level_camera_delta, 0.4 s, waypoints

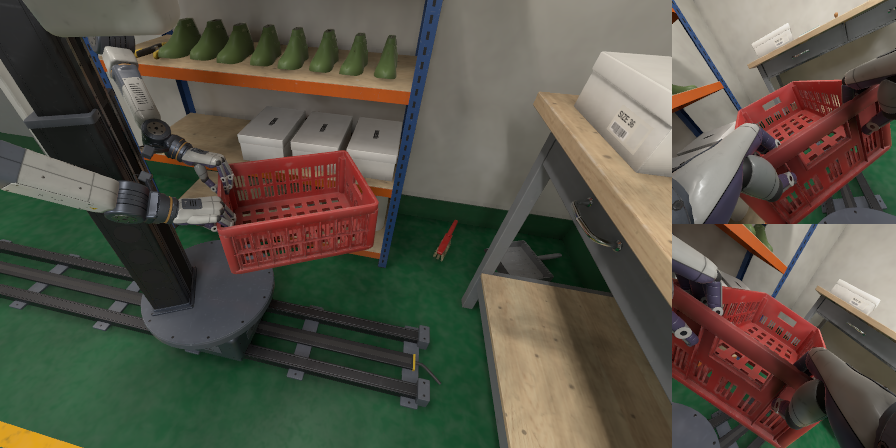R -269 536 571, 28 94 22, 88 -34 33, 5, tips 15 31 124, 21 51 125, 4 51 125, -14 48 122, -29 63 109. L -311 529 717, 36 90 -25, -93 35 -8, 5, tips 16 -33 125, 22 -54 126, 5 -51 125, -13 -48 122, -26 -54 109. Base. Camera 1174, 2 67 74, 100 -3 0

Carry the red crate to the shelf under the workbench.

R501498500501499496495t500539480i498481491m500497499r503492495l502499500 L500498500501498498495t502460480i497524489m500502499r500500500l500503500 B613439440
